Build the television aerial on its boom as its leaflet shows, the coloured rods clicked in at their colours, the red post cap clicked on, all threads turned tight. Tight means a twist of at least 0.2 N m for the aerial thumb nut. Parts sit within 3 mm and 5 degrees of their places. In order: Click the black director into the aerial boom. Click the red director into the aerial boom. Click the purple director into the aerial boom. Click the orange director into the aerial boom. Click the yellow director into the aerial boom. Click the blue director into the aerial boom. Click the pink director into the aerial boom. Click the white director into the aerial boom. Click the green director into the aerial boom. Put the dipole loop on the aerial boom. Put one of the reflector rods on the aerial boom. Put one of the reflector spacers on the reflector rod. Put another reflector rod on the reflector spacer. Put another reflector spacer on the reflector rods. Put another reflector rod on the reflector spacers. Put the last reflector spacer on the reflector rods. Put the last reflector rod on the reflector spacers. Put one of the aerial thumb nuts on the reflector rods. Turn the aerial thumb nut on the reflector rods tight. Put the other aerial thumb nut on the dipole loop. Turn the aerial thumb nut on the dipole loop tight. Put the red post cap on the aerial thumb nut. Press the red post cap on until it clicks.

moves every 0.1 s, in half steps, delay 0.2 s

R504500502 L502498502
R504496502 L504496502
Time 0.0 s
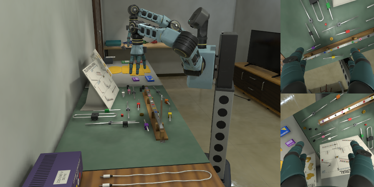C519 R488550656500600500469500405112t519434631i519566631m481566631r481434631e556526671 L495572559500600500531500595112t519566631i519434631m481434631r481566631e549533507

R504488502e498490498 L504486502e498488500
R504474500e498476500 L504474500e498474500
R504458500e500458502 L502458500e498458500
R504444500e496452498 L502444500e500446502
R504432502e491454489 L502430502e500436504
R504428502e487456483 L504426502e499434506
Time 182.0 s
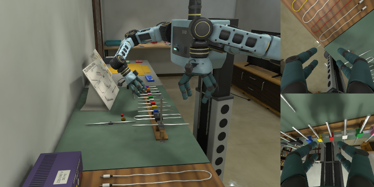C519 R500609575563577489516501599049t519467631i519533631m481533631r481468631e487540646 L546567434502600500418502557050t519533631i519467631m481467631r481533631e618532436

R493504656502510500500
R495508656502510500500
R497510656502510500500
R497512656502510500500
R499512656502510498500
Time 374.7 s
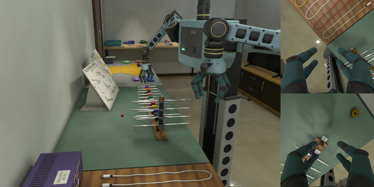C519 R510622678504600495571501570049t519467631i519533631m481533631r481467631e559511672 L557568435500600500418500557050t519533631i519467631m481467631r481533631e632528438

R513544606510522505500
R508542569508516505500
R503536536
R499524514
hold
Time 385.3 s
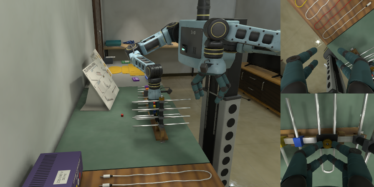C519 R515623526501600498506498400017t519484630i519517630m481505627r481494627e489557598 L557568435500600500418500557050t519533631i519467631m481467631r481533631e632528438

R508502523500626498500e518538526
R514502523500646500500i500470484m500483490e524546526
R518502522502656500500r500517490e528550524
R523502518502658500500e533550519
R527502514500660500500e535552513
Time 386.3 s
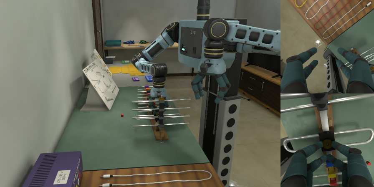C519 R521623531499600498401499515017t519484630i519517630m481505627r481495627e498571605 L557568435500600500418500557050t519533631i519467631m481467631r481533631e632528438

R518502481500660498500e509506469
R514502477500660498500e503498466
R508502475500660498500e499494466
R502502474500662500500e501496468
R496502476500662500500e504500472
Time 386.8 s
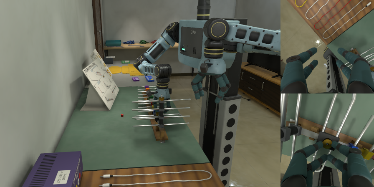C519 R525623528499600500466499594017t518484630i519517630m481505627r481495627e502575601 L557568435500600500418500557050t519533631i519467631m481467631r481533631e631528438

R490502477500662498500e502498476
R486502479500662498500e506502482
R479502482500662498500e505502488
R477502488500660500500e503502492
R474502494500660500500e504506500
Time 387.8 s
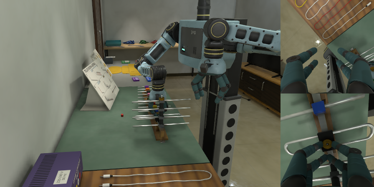C519 R519623521502600501597499476017t518484630i519517630m481505627r481495627e503576595 L557568435500600500418500557050t519533631i519467631m481467631r481533631e631528438

R491502511498572500500
hold
hold
hold
hold
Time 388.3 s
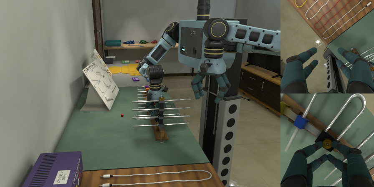C519 R517623523502600500567498425017t518484630i519517630m481505627r481495627e507579598 L557568435500600500418500557050t519533631i519467631m481467631r481533631e631528438

hold
R502500502
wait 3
Rt500515494i499473487m500485492r500515492
Rt500506498i500488496m500494497r500506497
Rt500499500i500501500m500501500r500499500
R500500502t500497500i500503500m500504500r500496500
Rt500496500i500505500m500505500r500495500
hold
Ri500502500m500506501r500494501
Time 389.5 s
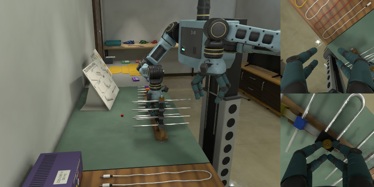C519 R517623523502600500566498425021t518481630i519519631m481507628r481493627e507580598 L557568435500600500418500557050t519533631i519467631m481467631r481533631e632528438

Rm500509502r500491502
R502498502500498500500t500499501m500509503r500491503
R504498500502480502500m500507503r500493503
R508498497502454502500m500505502r500495502
R514498495502416502500
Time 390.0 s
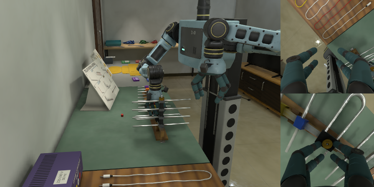C519 R517623523502600500566498425027t518478630i519522631m481517629r481483629e507580599 L557568435500600500418500557050t519533631i519467631m481467631r481533631e632528438

R521500494500384502500r500498500
R523500494500362502500
R524500498500352502500m500501500r500499500
R526498504500348500500
R525498508500346500500
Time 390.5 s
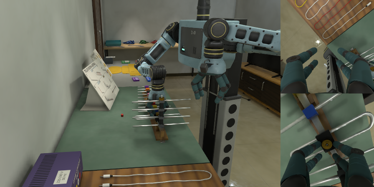C519 R519623522500600501596500470028t518478631i519522631m481522631r481478631e503575596 L557568435500600500418500557050t519533631i519467631m481467631r481533631e631528438

R523498514500346500500
R521500518500346500500
R516500523500346500500
R514500525500346500500
R508500527500344500500
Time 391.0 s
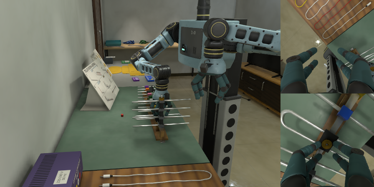C519 R524623523499600501574501567028t518478631i519522631m481522631r481478631e496567594 L557568435500600500418500557050t519533631i519467631m481467631r481533631e632528438

R504498526500344500500
R498498526500344500500
R492498525500346500500
R488500525500346500500
R484500521500346500500
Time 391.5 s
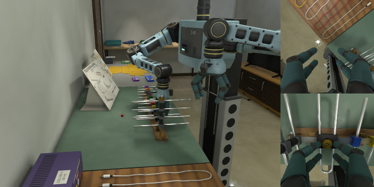C519 R525623527498600499478500598028t518478631i519522631m481522631r481478631e491558595 L557568435500600500418500557050t519533631i519467631m481467631r481533631e632528438

R481500516500346500500
R477498512500346500500
R475498506500346500500
R476498502500346500500
R476500496498344502500
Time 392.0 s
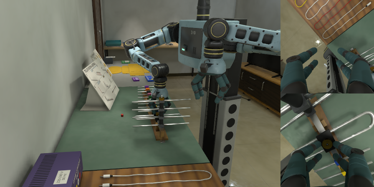C519 R522623531500600499405500530028t518478631i519522631m481522631r481478631e487549596 L557568435500600500418500557050t519533631i519467631m481467631r481533631e632528438

R479498492498344502500
R481498486498344500500
R485498485500346500500
R489500483500364500500
R493500485500388500500
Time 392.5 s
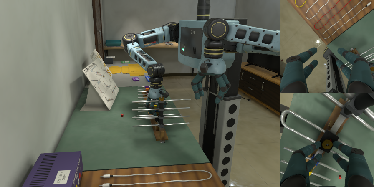C519 R517623530501600499426500433028t518478631i519522631m481522631r481478631e485541594 L557568435500600500418500557050t519533631i519467631m481467631r481533631e632528438

R497500492500426500500
R498498496500458500500
hold
hold
hold
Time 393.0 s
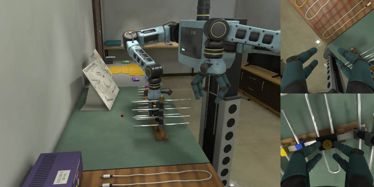C519 R516623527502600500487500401028t518478631i519522631m481522631r481478631e485537590 L557568435500600500418500557050t519533631i519467631m481467631r481533631e632528438

hold
Rt500504500i500498500m500496500r500503500
R502500502t500505500i500496500m500495500r500505500
Rt500505500m500495500
Rt500505500i500496501m500495500r500505500
Rt500501500i500501500m500498500r500502500
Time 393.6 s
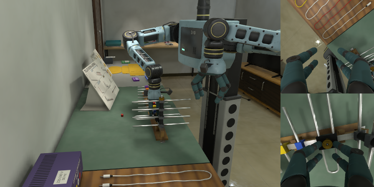C519 R516623527502600500490500400023t518481631i519520631m481520631r481480631e485537590 L557568435500600500418500557050t519533631i519467631m481467631r481533631e632528438

Rt500507497i500491497m500491497r500509497
Rt500514494i500479491m500481491r500519492
Rt500520490i500470485m500473485r500526485
R502500500498502500500t500519491m500480488r500520488
R502498504498520500500t500520491i500470485m500483490r500517490
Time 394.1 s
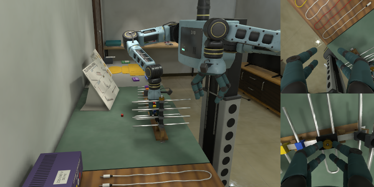C519 R516623527502600500490500400018t518484631i519518631m481509628r481491628e485537590 L556568435500600500418500557050t519533631i519467631m481467631r481533631e632528438

R503498508498546500500
R505498514500582500500
R508498519500614500500
R514500519500636500500
R518500520500646498500
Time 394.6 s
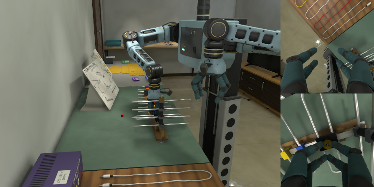C519 R516623528502600499471500404017t518485630i519518630m481505626r481495626e485538592 L556568435500600500418500557050t519533631i519467631m481467631r481533631e632528438

R521498516500650498500
R523498512500652498500
R525500508500654498500
R526498504500654500500
R524498498500652500500
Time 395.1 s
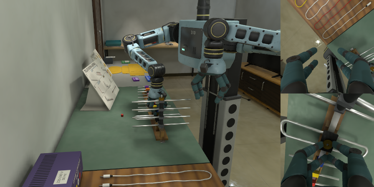C519 R519623530501600498405500468017t518485630i519518630m481505626r481495626e485544596 L556568435500600500418500557050t519533631i519467631m481467631r481533631e632528438

R523500494498652500500
R521498490498652500500
R517498485498652498500
R514498481498652498500
R510498481498652498500
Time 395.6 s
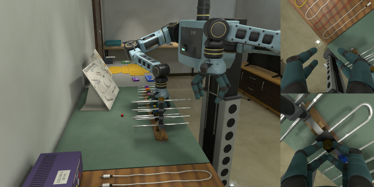C519 R523623529499600498424500565017t518485630i519518630m481505626r481495626e488553596 L557568435500600500418500557050t519533631i519467631m481467631r481533631e632528438

R504498478500654500500
R500498478500654500500
R496498480500654500500
R492498481498652500500
R487498485498652500500
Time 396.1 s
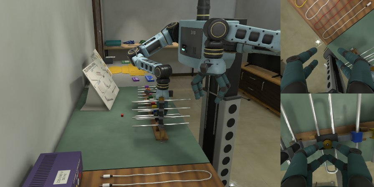C519 R525624525498600500517500599017t518485630i519517630m481505626r481495626e493562594 L556568435500600500418500557050t519533631i519467631m481467631r481533631e632528438

R483498488498652500500
R481498492500652500500
R478498496500652500500
R478498500500652500500
R477498506500650500500e521526514
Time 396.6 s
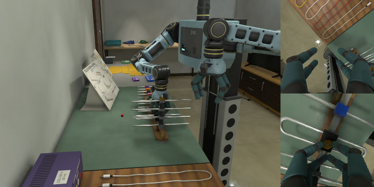C519 R522624522499600501593501536017t518485630i519517630m481505626r481495626e499570594 L556568435500600500418500557050t519533631i519467631m481467631r481533631e632528438

R481498508500634500500e515518513
R485498509500610500500
R491498507498574500500
hold
R498498504500518500500
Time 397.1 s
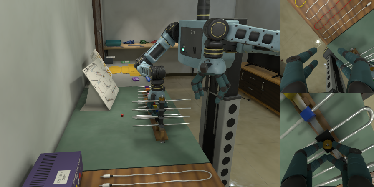C519 R518624522500600502584500445017t518485630i519517630m481505626r481495626e503576596 L556568435500600500418500557050t519533631i519467631m481467631r481533631e632528438

R500498502
hold
hold
Rt500516493i500474487m500485492r500514492
Rt500507498i500488496m500494497r500506497
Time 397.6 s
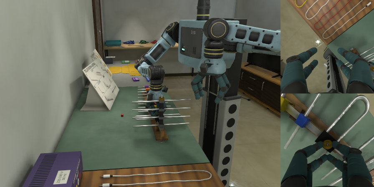C519 R517624523501600501573500431017t518484631i519518631m481505627r481494627e504577597 L557568435500600500418500557050t519533631i519467631m481467631r481533631e632528438

Rt500499500i500501500m500501500r500499500
Rt500497500i500503500m500503500r500497500
Rt500496500i500505500m500504500r500496500
Rt500497500m500504500r500496500
Ri500502500m500506501r500494501
Rt500499500m500509503r500492503
R502500502500498500500t500499500m500509503r500491503
R504500500498480500500m500508503r500492503
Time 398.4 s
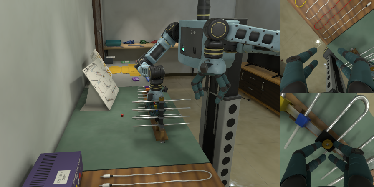C519 R517623523501600501573500431027t518479631i519523631m481511627r481489627e504576597 L557568435500600500418500557050t519533631i519467631m481467631r481533631e632528438

R508498499498454500500t500499500
R512498497498416500500m500504501r500496501
R518498496500384500500
R522498496500362502500
R526498500500352502500
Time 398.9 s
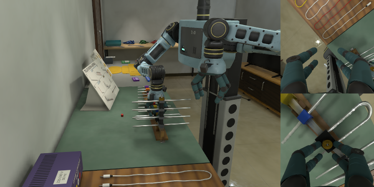C519 R518623522501600501585500447028t518478631i519523631m481521631r481479631e502575597 L557568435500600500418500557050t519533631i519467631m481467631r481533631e632528438

R526498504500348502500
R525498510500348500500
R521498516500348500500
R518500520500348500500
R514500523500346502500
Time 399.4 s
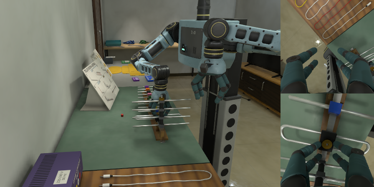C519 R522623522499600501592501540028t518478631i519523631m481522631r481478631e497568593 L557568435500600500418500557050t519533631i519467631m481467631r481533631e632528438

R512500525500346502500
R506498527500346502500
R502498528502346500500
R496498526502346500500
R492500525502346500500
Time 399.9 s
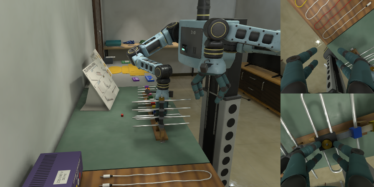C519 R525623526498600499512501599028t518478631i519523631m481522631r481478631e491559594 L557568435500600500418500557050t519533631i519467631m481467631r481533631e632528438

R486500521500348502500
R482500519500348502500
R481498514500346500500
R477498510500346500500
R475498506500346500500
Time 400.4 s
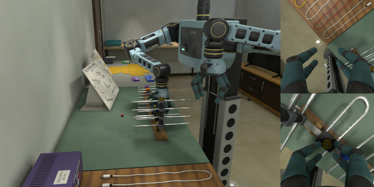C519 R523623530498600498421500561028t518478631i519523631m481522631r481478631e487550595 L556568435500600500418500557050t519533631i519467631m481467631r481533631e632528438

R476498500500346502500
R478498496500346502500
R481498490500346502500
R481498486500346502500
R485500483500348500500
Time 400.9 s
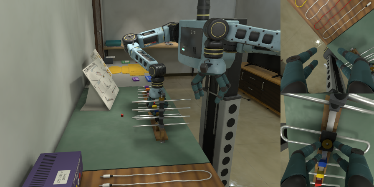C519 R519623530500600498408499462028t518478631i519523631m481522631r481478631e485541595 L556568435500600500418500557050t519533631i519467631m481467631r481533631e632528438

R491500483500364500500
R495500486500388500500
R499498492500426502500
R498498496500460502500
hold
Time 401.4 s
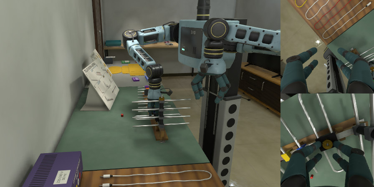C519 R516623527502600499478500402028t518478631i519523631m481522631r481478631e485536590 L557568435500600500418500557050t519533631i519467631m481467631r481533631e632528438

R500500500500494500500
R502500502
hold
Rt501503500i500497500m500497500r500503500
Rt501505500i500496500m500496500r500504500
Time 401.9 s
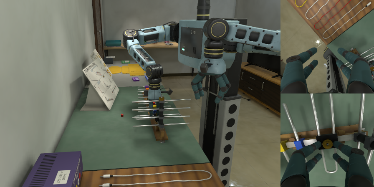C519 R516623526501600500496500400028t518478631i519523631m481522631r481478631e485535589 L556568435500600500418500557050t519533631i519467631m481467631r481533631e632528438

Ri500496500m500496500r500504500
Rt500505500i500496500m500496500r500504500
Rt500504500i500501500m500496500r500504500
Rt499500500i500499500m500498500r500502500
Rt500506498i500489497m500492497r500508497
Rt500513494i500477491m500481492r500519492
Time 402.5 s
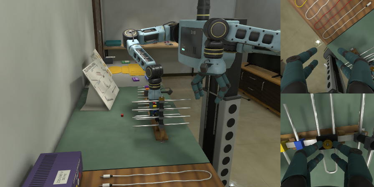C519 R516623526501600500496500400020t519483631i519520631m481517631r481483631e485535589 L557568435500600500418500557050t519533631i519467631m481467631r481533631e632528438

R500500502500502500500t500520491i500469485m500474486r500526486
R501498506500520500500t500519491m500480489r500520489
R501498510500546500500t500520491i500469484m500483490r500517490
R505498516500584500500
R508498521500614500500
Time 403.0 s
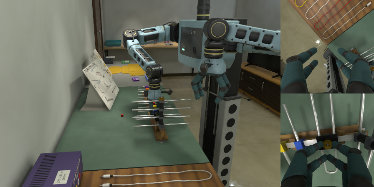C519 R516623526501600500494500400017t519485630i519518631m481505627r481495627e485535589 L557568435500600500418500557050t519533631i519467631m481467631r481533631e632528438

R512498521500636500500
R516500521500646500500
R521498518500652500500
R523498514500654500500
R525498510500654498500
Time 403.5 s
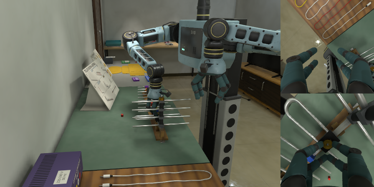C519 R517623529500600499429500429017t519485630i519518631m481505627r481495627e485539593 L556568435500600500418500557050t519533631i519467631m481467631r481533631e632528438

R526500504500654498500
R524500500500654498500
R525500494500654500500
R521498490500654500500
R519498488500654500500
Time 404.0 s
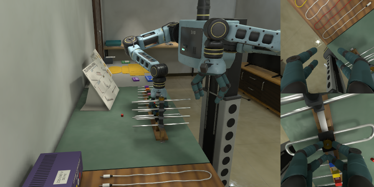C519 R522623531500600499403500525017t519485630i519518631m481505627r481495627e486546595 L557568435500600500418500557050t519533631i519467631m481467631r481533631e632528438

R515498483500654500500
R510500481500654500500
R506500480500654500500
R502500480500654500500
R496500480500654500500
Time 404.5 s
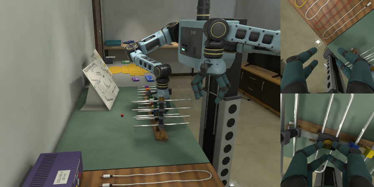C519 R525623527499600500472499596017t519484630i519517631m481505627r481495627e490556594 L556568435500600500418500557050t519533631i519467631m481467631r481533631e632528438

R492500481500654500500
R487500485500654500500
R485500487500654500500
R481500492500654500500
R478500496500652500500
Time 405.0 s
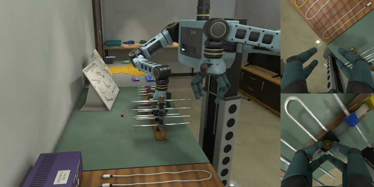C519 R524624523500600501569499573017t519484631i519517631m481505627r481495627e494564593 L556568435500600500418500557050t519533631i519467631m481467631r481533631e632528438

R478500500500652500500
R480500504500652500500
R481498508500636500500
R485498509500612500500
R491498507500574500500
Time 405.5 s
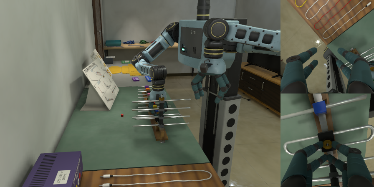C519 R519624522501600501598499479017t519484631i519517631m481505627r481495627e500572595 L556568435500600500418500557050t519533631i519467631m481467631r481533631e632528438

R496498504500542500500
hold
hold
hold
hold
